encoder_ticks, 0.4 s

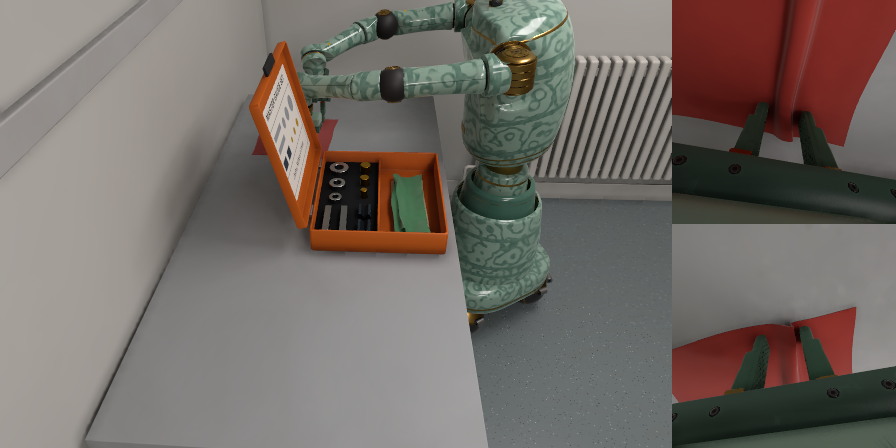R joints 98 5 -100 46 -115 95 -70, 648 -78 14, 0 0 -100, -99 14 0, 35. L joints 100 6 -105 37 -109 94 -96, 674 134 13, 0 1 -100, -99 14 0, 35. Torso joints 226. Base. Camera 517 1569 861, 4 -78 -62, -100 -3 -2
3169,2106,913,2567,744,3127,1249,35,3180,2121,858,2466,813,3113,952,35,226,0,0,2048

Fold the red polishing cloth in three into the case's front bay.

3166,2103,912,2560,744,3125,1247,32,3178,2123,858,2468,813,3110,953,32,225,0,0,2048
